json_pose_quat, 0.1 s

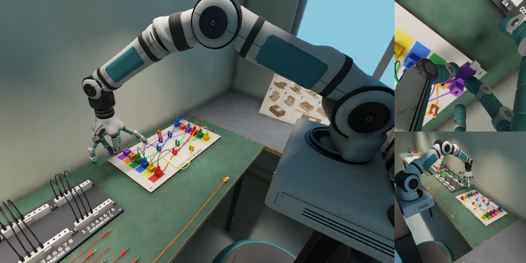R 718 166 882, -1 -4 -100, 94 -34 1, 42, tips 0 -15 147, 74 -24 147, 7 12 148, -34 46 147, -112 -36 129. Base. Camera 162 532 1367, 41 -74 -54, -85 -52 7
{"arm": {"position": [0.718, 0.166, 0.882], "rotation": [0.013, 0.818, 0.575, -0.013], "gripper": 0.042, "thumb": [0.000, -0.015, 0.147], "index": [0.074, -0.024, 0.147], "middle": [0.007, 0.012, 0.148], "ring": [-0.034, 0.046, 0.147], "little": [-0.112, -0.036, 0.129]}, "base": [0.000, 0.000, 0.000]}

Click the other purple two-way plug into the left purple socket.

{"arm": {"position": [0.740, 0.139, 0.883], "rotation": [0.009, 0.824, 0.567, -0.007], "gripper": 0.027, "thumb": [0.000, -0.012, 0.146], "middle": [0.005, 0.007, 0.145], "ring": [-0.034, 0.047, 0.146], "little": [-0.111, -0.036, 0.130]}}
